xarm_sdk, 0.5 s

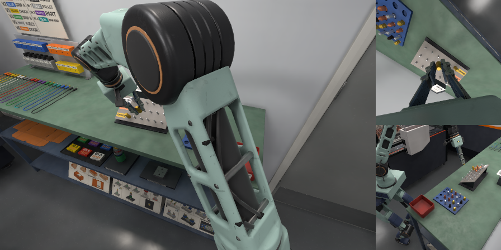R 585 239 159, 40 -20 -90, -35 87 -35, 17. Base. Camera 3 123 562, 74 -11 -66, -15 -99 0
arm.set_servo_cartesian([584.9, 239.3, 159.3, -158.5, 15.7, -151.9])
arm.set_gripper_position(106)
base.move(0.0, 0.0, 0.0)

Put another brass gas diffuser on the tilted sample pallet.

arm.set_servo_cartesian([632.1, 291.5, 113.5, -154.9, 18.4, -148.7])
arm.set_gripper_position(3)
base.move(0.1, -0.2, 0.0)
